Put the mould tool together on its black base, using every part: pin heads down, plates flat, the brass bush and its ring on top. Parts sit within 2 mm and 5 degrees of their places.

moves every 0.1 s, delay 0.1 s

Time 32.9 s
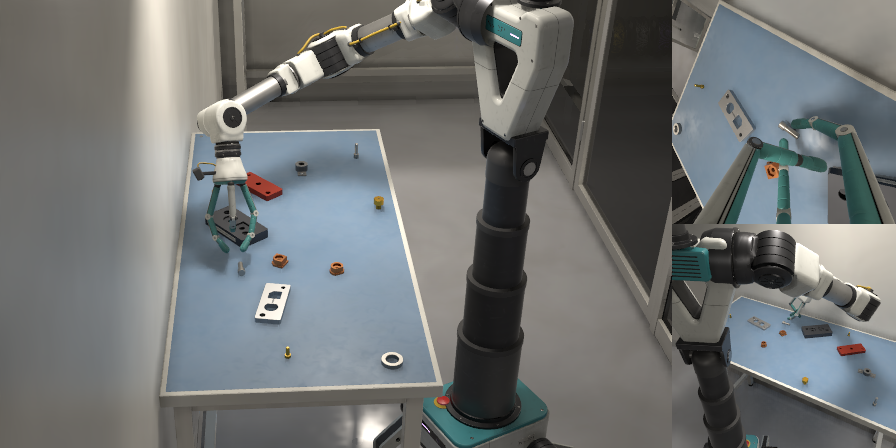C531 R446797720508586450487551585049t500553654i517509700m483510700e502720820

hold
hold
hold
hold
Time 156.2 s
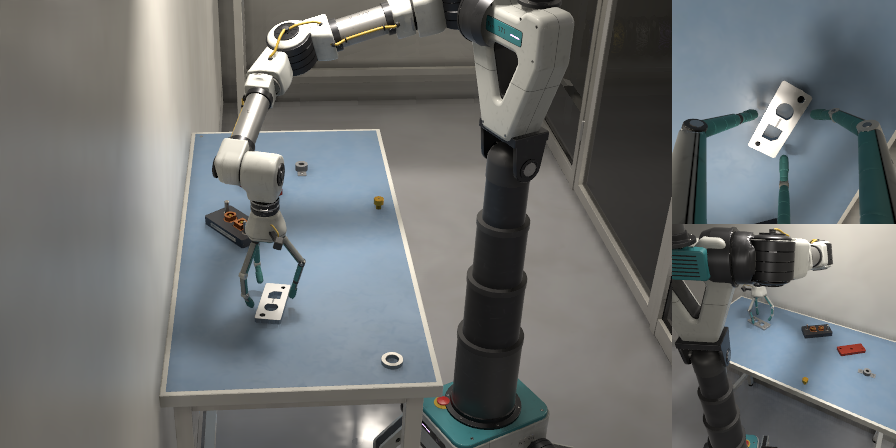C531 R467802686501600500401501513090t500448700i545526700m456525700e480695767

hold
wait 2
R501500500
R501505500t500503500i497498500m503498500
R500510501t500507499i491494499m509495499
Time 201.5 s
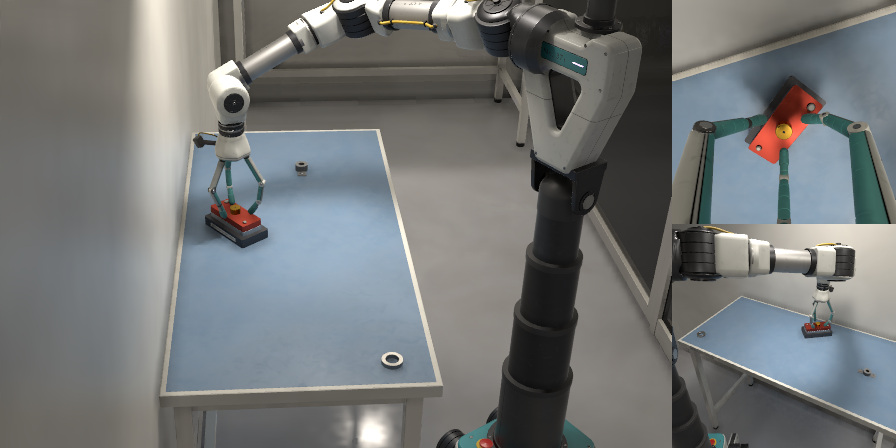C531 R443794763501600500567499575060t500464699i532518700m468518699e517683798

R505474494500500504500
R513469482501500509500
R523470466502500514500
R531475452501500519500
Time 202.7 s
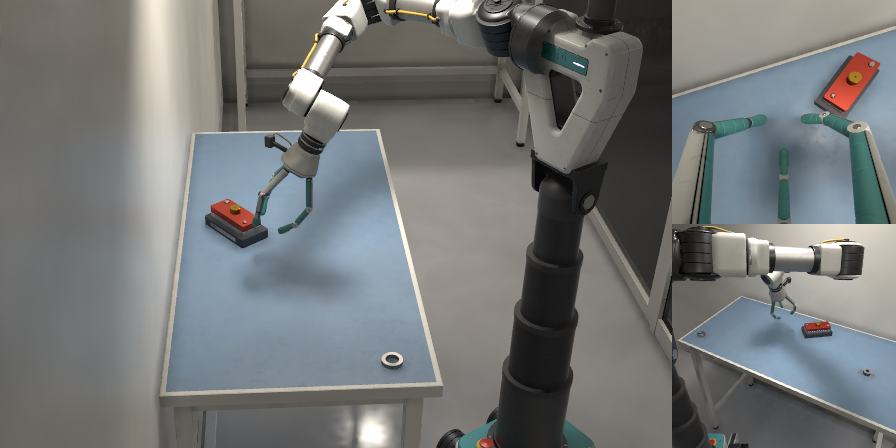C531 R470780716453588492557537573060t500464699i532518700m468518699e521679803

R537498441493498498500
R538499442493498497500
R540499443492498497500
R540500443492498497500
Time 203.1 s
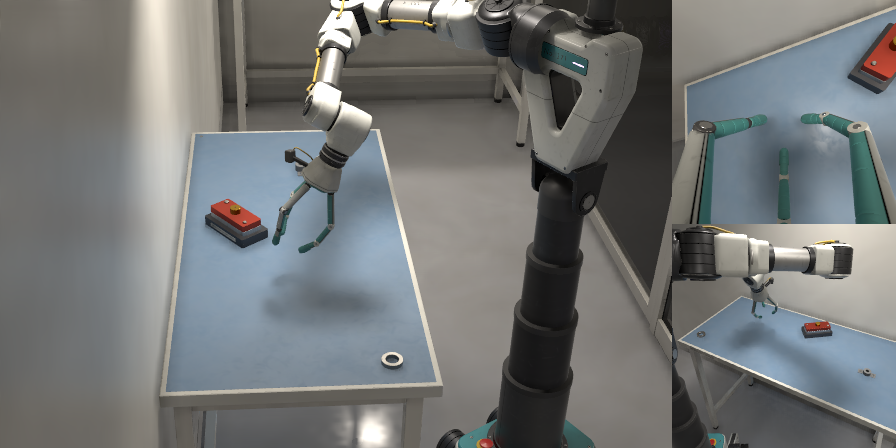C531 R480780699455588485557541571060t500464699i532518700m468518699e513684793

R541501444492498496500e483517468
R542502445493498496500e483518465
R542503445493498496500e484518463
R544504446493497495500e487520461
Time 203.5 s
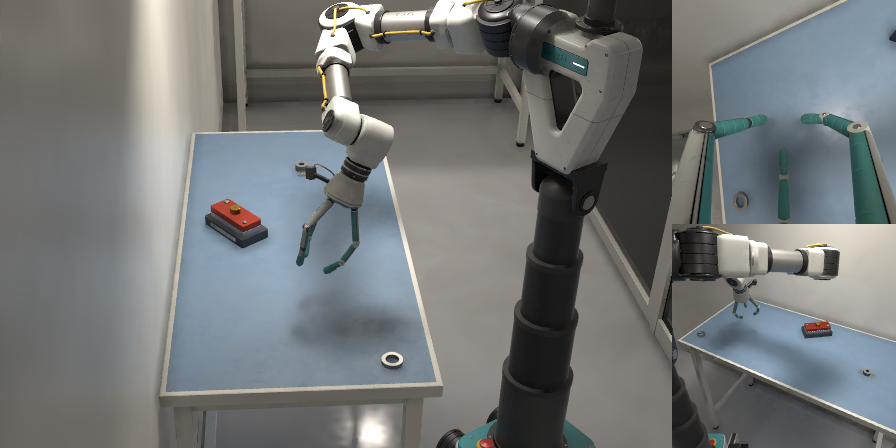C531 R494781679460588476557545569060t500464699i532518700m468518699e507691780

R545505447494498493500e488520459
R545506447498498490500e488521452
R545507448502498486500e488518445
R545509447507498483500
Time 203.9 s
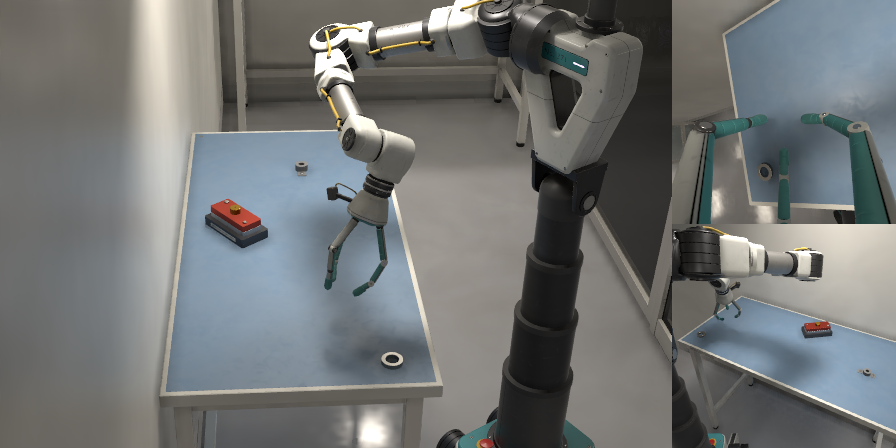C531 R511784659472592473561539569060t500464699i532518700m468518699e502698763

R544512448510499482500
R544516449513499483500
R543522452514500484500
R538529459515500486500
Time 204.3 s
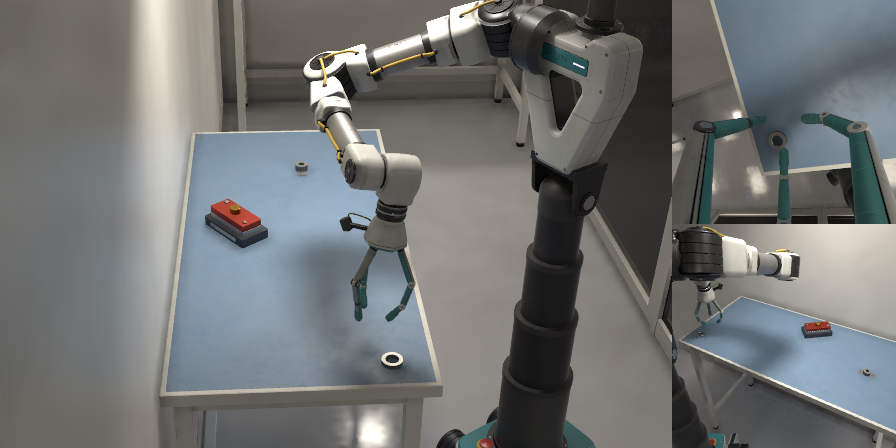C531 R525789645489598485566519573060t500464699i532518700m468518699e501705738

R530534468514500489500
R519534480511500493500
R510527490507500496500
R504516497503500498500
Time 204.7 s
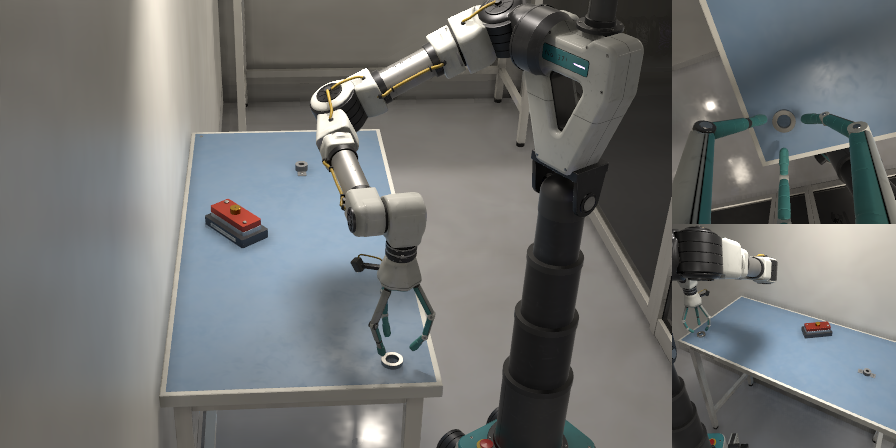C531 R533800637499600499567501574060t500464699i532518700m468518699e506712721

R502507500
hold
hold
hold
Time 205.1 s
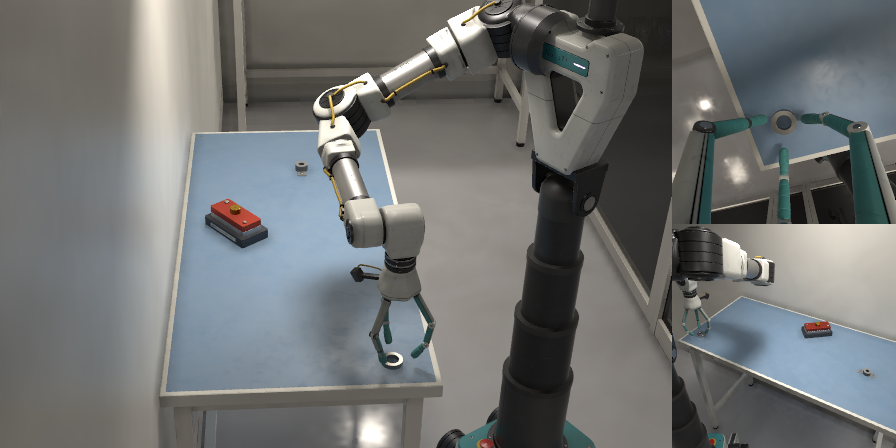C531 R533802638500600500567500574060t500464699i532518700m468518699e506713721

hold
hold
hold
R501500499
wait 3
R499504501t500501500i499500500
R497509501t500502500i496498500m503498500
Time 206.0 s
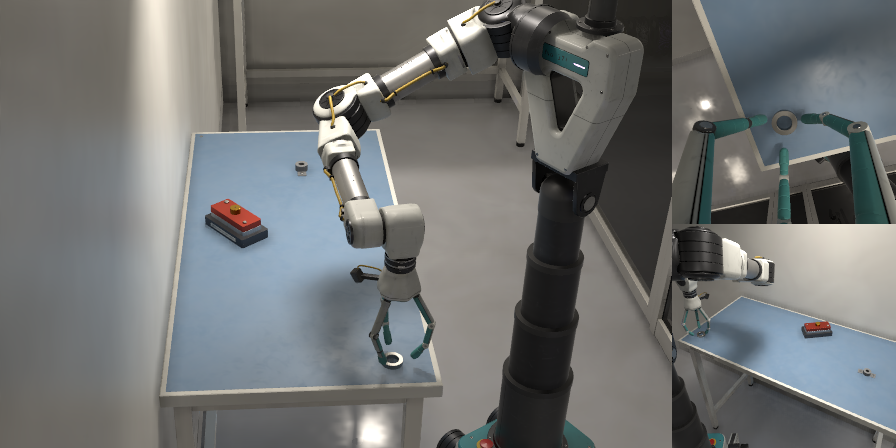C531 R533803637500600500567500574060t500464699i532518700m468518699e507713721

R497513501t500507499i491495498m508495499
R499513501t500501500i498499500m501499500
R501509500i503502501
Rm497502501
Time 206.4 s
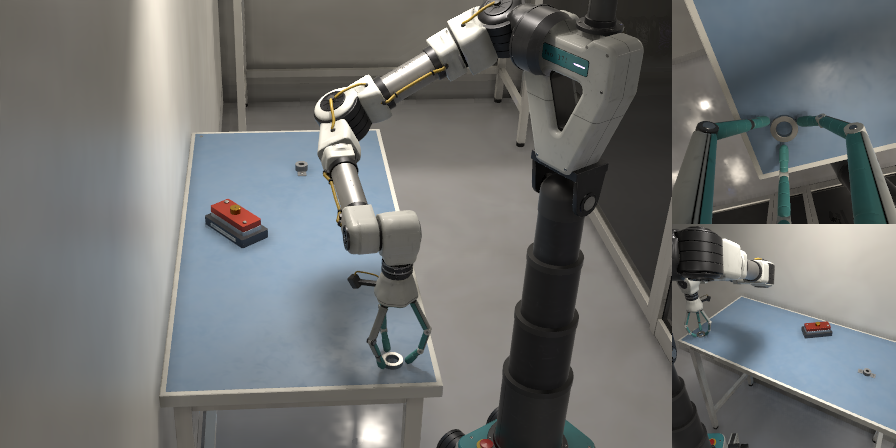C531 R532807638500600500567500574053t500467699i528516699m471516699e507715721

Ri502501500
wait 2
Rt500504500i496497500m504498500
hold
Rt500504500i496498500m504497500
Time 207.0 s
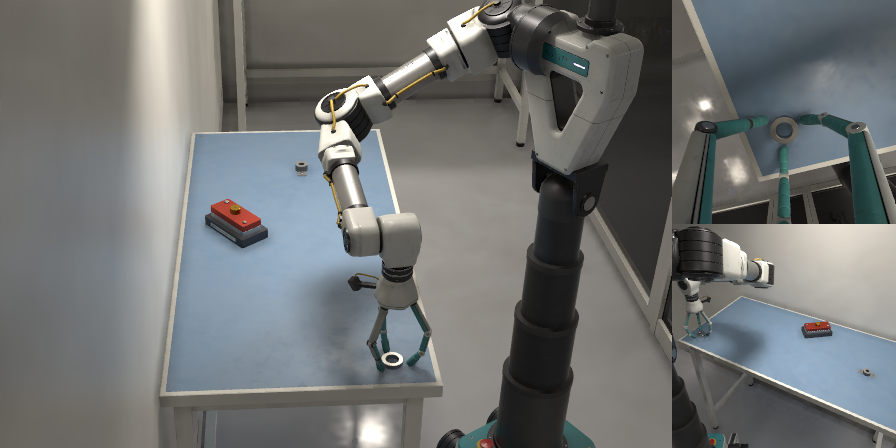C531 R532808638500600500567500574051t500469699i528516699m472516700e508715721

Rt500504500i496498500m504497500
Rt500504500i496498500m504498500
Rt500504500i496498500m505498500
Rt500499500i499500500m505498500
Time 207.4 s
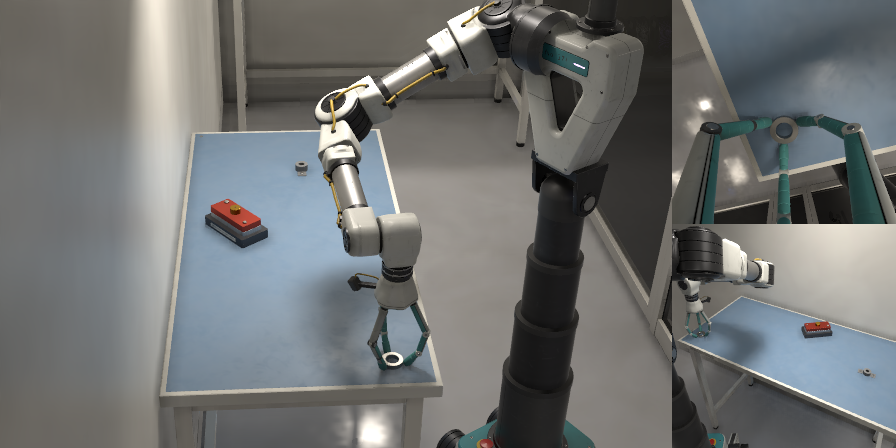C531 R532808638500600500567500574042t500472699i524514700m477513700e507715721

Rt500503499i495497498m505497498
Rt500508498i489494497m510494497
Rt500512497i485492495m513492495
hold
Ri486492496
Rm513493496
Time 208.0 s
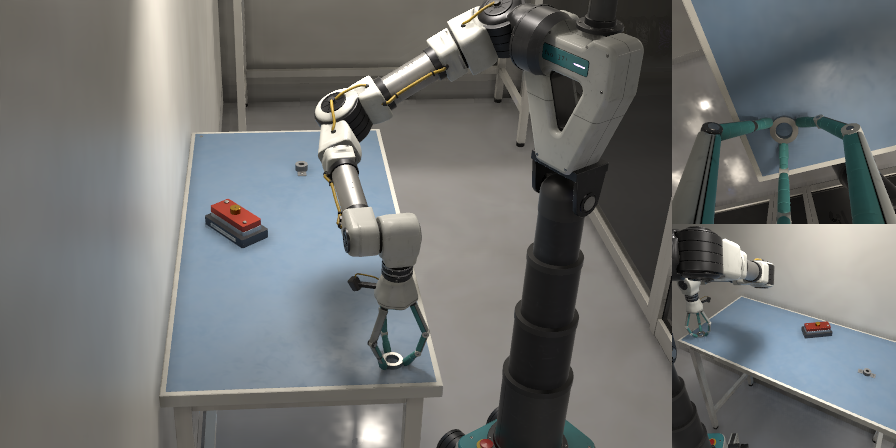C531 R532808638500600500567500574039t500474699i523513699m478512699e507715721

Ri487491496
hold
hold
R501488500499500501500
R500477502498500502500
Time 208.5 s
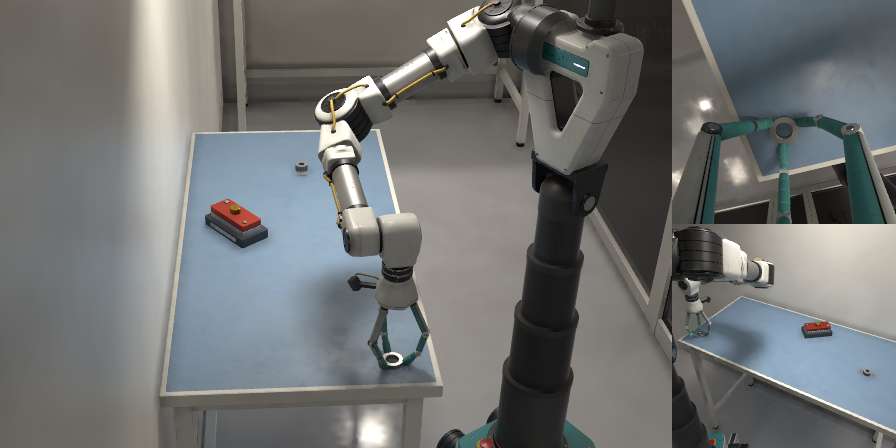C531 R532808638500600500567500574039t500474699i523513699m478512699e507715721

R494463508494500504500
R488456517490500507500
R477456529487500510500
R470462539485500513500
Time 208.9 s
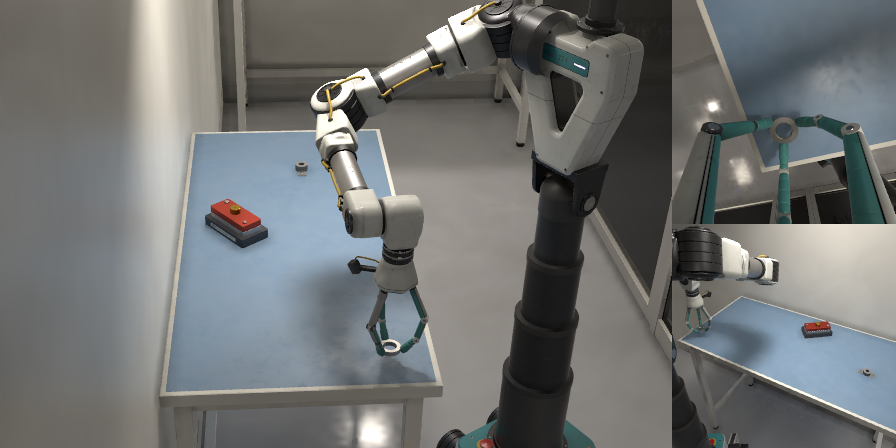C531 R529796640495600492567509574039t500474699i523513699m478512699e503708732

R463471546485500515500e493473577
R461477550487500517500
R461483551489501518500
R461486551493501517500
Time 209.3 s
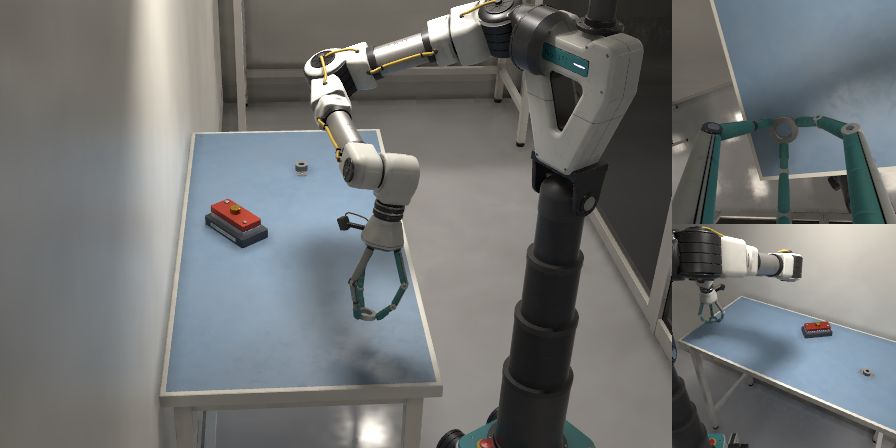C531 R515786655478594475563533570039t500474699i523513699m478512699e502700757

R461489551497502514500
R460491551502502511500e512476554
R460492552505502508500e513474548
R460493552507502506500
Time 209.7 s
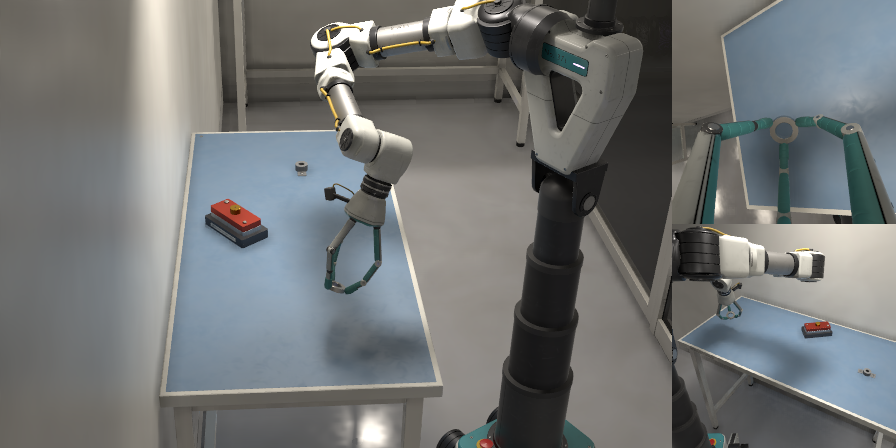C531 R500783672463589473558545568039t500474699i523513699m478512699e506693776

R461494553507502505500
R462495554508502504500
R463496555508502504500
R463496556508502504500
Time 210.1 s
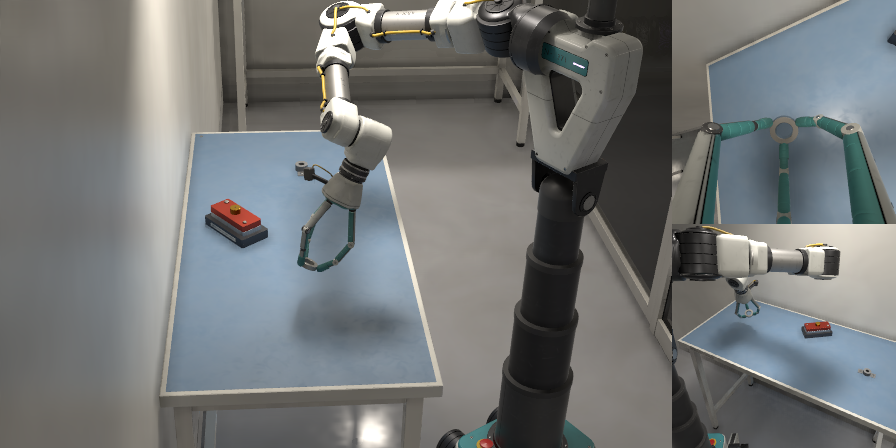C531 R486781690457588481557543570039t500474699i523513699m478512699e511686789

R464497556507502504500
R465498557507502503500
R466498557507502503500
R466499557507502501500
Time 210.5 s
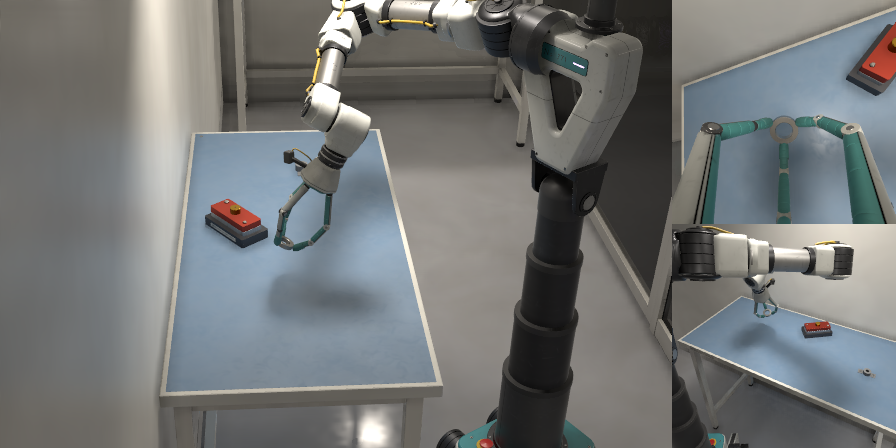C531 R473781710454588489557539573039t500474699i523513699m478512699e518681800

R466499557508502497500
R465500558508502491500
R464500559507502485500m513491496
R464501559505501481500
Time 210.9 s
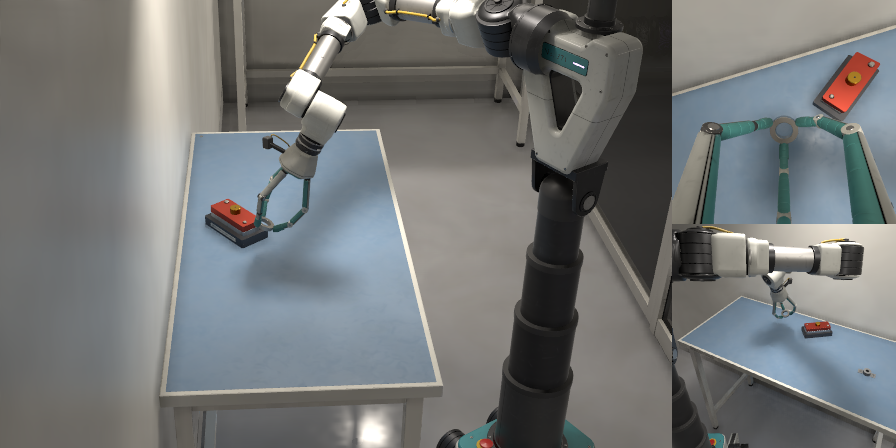C531 R461782730458591498560529574039t500474699i523513699m478512699e523677806

R463502559503501478500
R464504558501500478500
R467508555499500479500e487505487
R471511548498500482500e485509483
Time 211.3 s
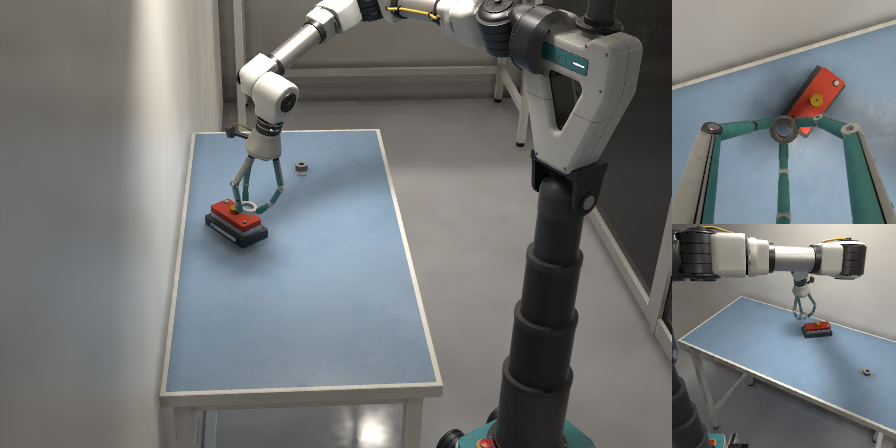C531 R450784750482598502566510574039t500474699i523513699m478512699e522677805

R478514536498500486500e483511480
R486515524499500491500
R494511512
R499504504500500498500
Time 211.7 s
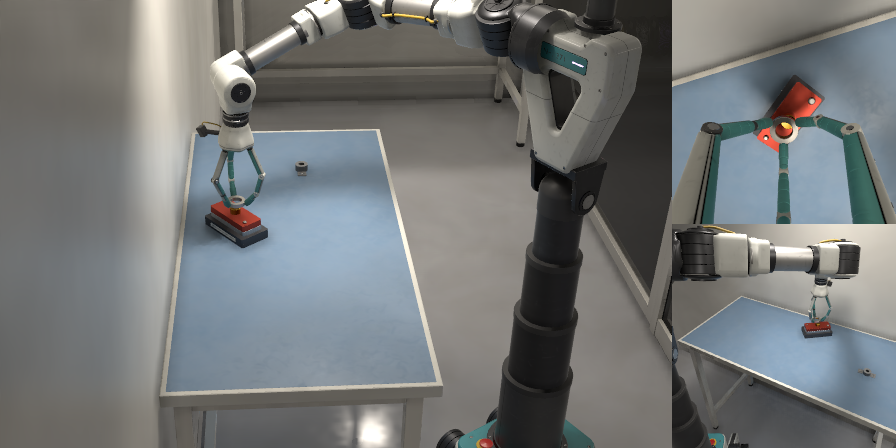C531 R444789762499600500567501574039t500474699i523513699m478512699e518680800

R502499501500500500500
hold
hold
hold
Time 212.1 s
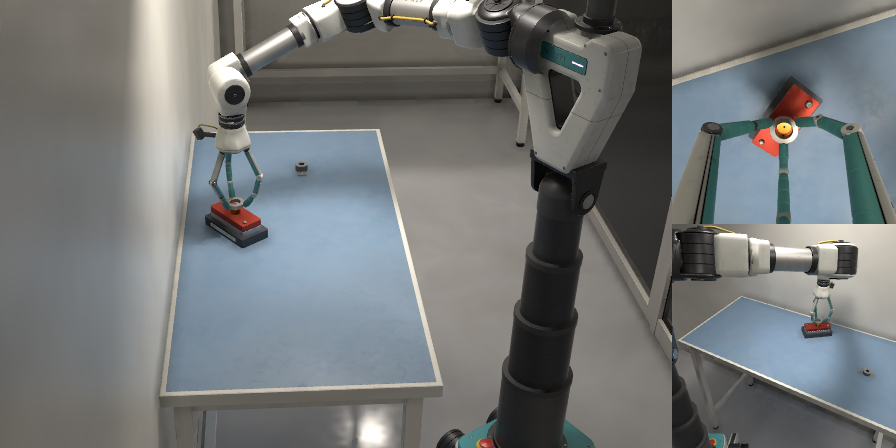C531 R443790763500600500567500574039t500474699i523513699m478512699e518681799

R501499499
R501500499
R501501499
R502503500
R502503500
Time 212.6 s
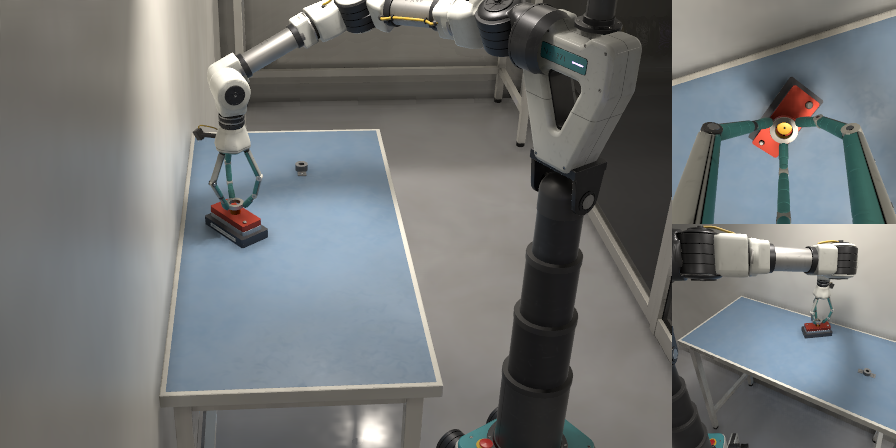C531 R443791763500600500567500574039t500474699i523513699m478512699e518681799

R502503500
R502502499
R502502499
R502503499
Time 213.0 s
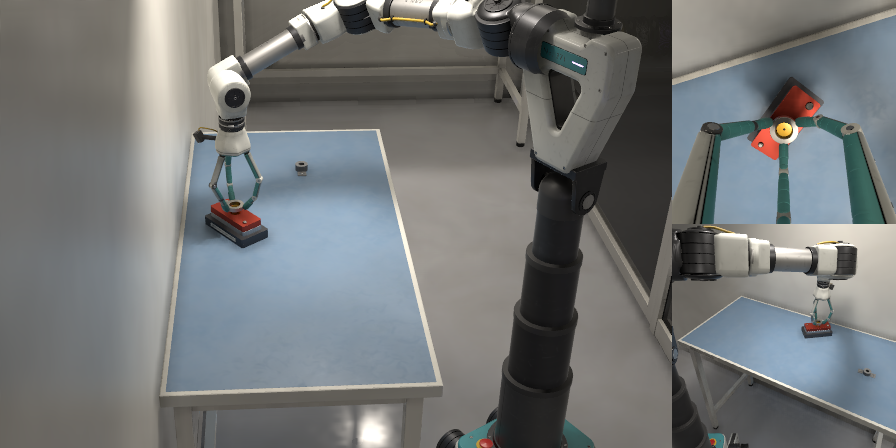C531 R443792763500600500567500574039t500474699i523513699m478512699e517682799

R502503500
R502504500
R502504500
R502504499m514493496
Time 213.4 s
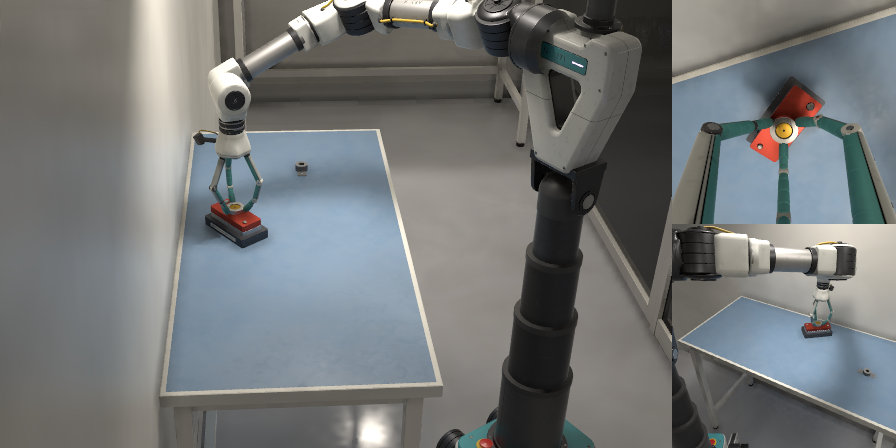C531 R443794763500600500567500574039t500474699i523513699m478512699e517682798

R501501499500500500500
hold
hold
R502499500
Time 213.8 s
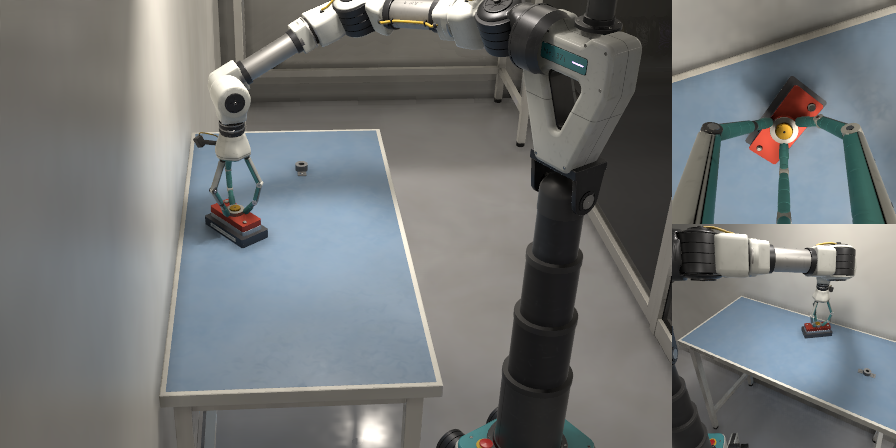C531 R443795763500600500567500574039t500474699i523513699m478512699e517683798

hold
Rt500508498i490493497m510494497
Rt500503499i497498499m503498499
Rt500499500i500501500m499500500
Rt500499500i501501500m499501500
Rt500498500i501501500m498501500
Rt500498500i502501500m498501500
Rt500495500i505503500m494504500
Rt500493500i508505500m491506500
Ri508505501m490506501
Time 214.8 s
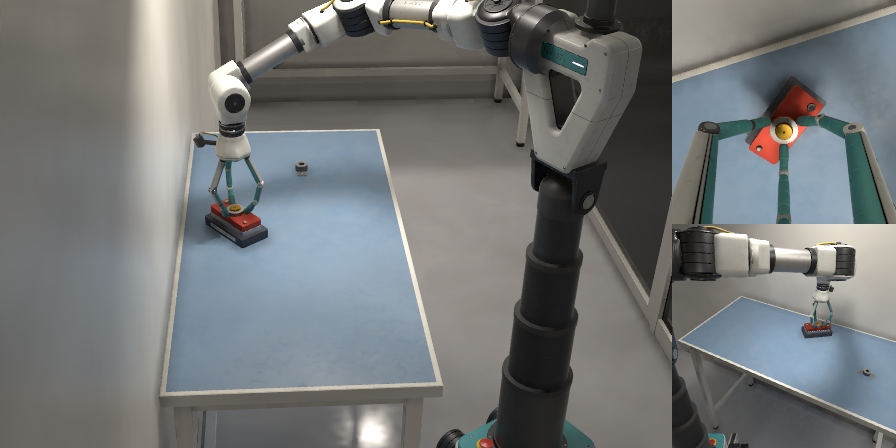C531 R443795763500600500567500574050t500468699i527516699m473515699e517683798

Ri506504501m493504501
Rt500499501m495503501
R501498499i503502500
R501495499i502501500m498501500
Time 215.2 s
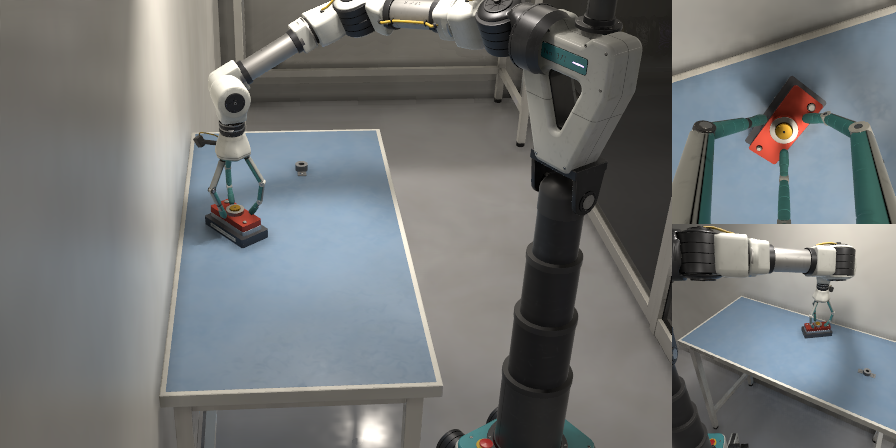C531 R443795763500600500567500574065t500464700i535520700m465520700e517683798

R502487499500500501500i501500500m499500500
R502478498501500504500i497498500m502499500
R502470496502500510500m504498500
R502466492503500516500
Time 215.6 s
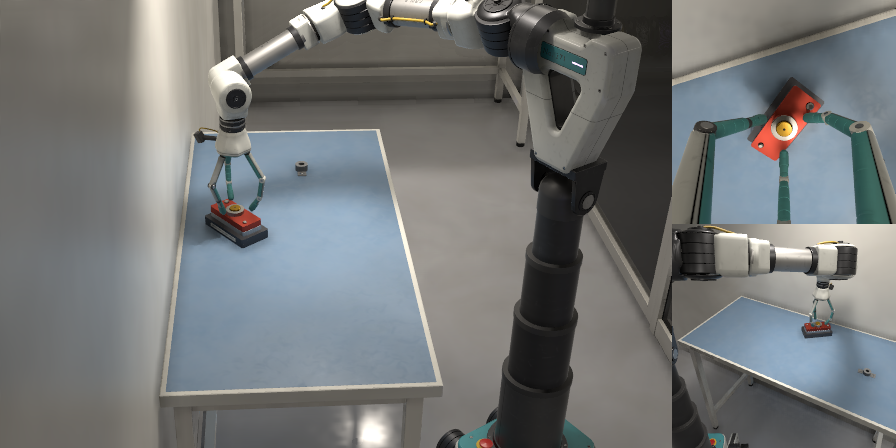C531 R443790762496600501567502574063t500464700i533519700m466520700e519680801

R503465490503500521500
R503464489503500523500
R503465490503500523500i499500500
R502466489503500523500
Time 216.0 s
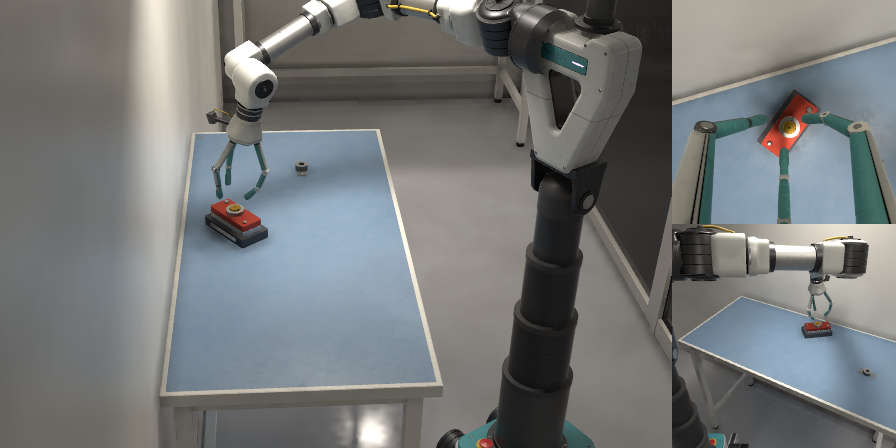C531 R442778760471596505565516575061t500464700i532519700m468519700e527674809

R501470488503499521500
R500476488502499519500
R501484491501500513500
hold
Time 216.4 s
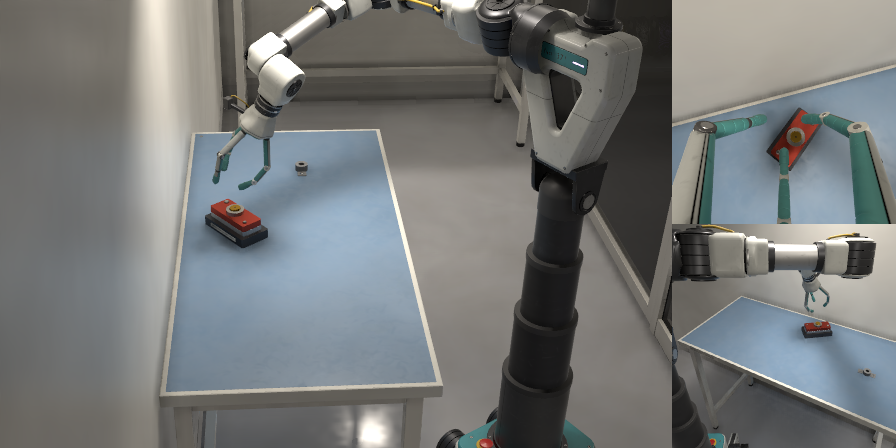C531 R440769756450587507559528576061t500464700i532519700m468519700e531671813

hold
hold
hold
hold
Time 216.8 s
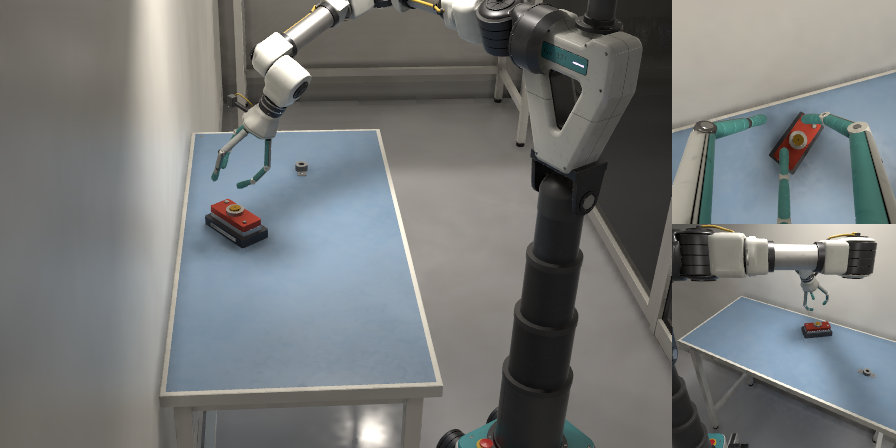C531 R440769756449586507559529575061t500464700i532519700m468519700e531671813

hold
hold
hold
hold
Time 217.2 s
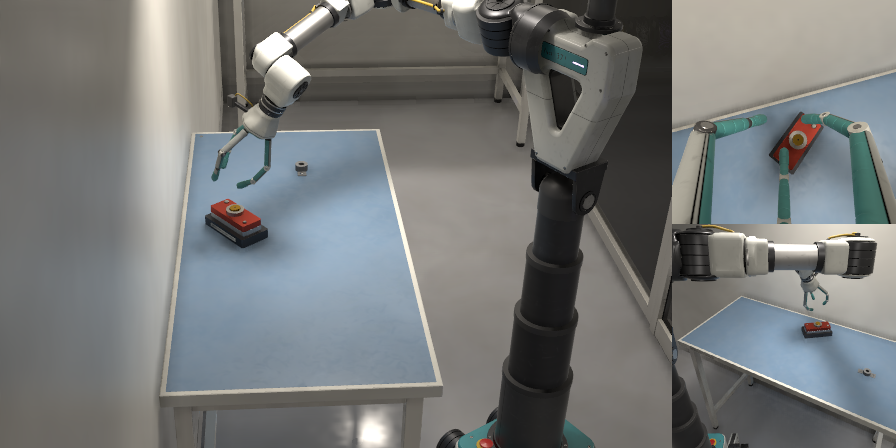C531 R440769756449586507559529575061t500464700i532519700m468519700e531671813

hold
hold
hold
hold
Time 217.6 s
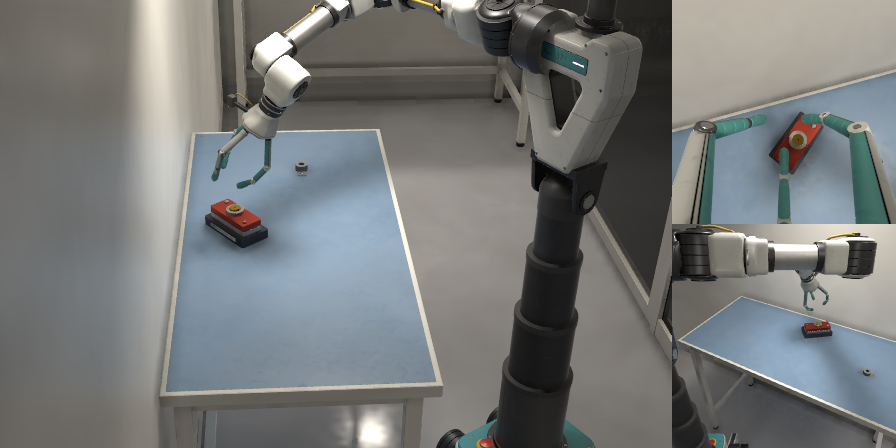C531 R440769756449586507559529575061t500464700i532519700m468519700e531671813

done
